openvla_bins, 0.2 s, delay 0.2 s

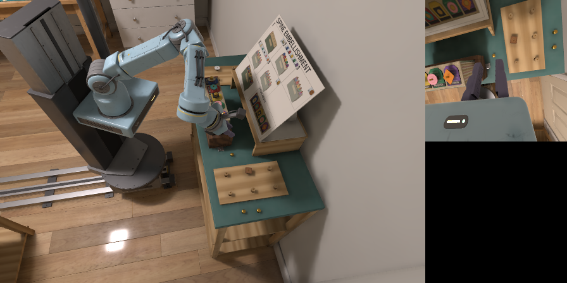R 61 -29 806, 60 35 72, 17 82 -54, 24. Base. Camera 1670, 4 -55 -83

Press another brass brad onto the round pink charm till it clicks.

134 165 126 129 131 133 85 128 128 128
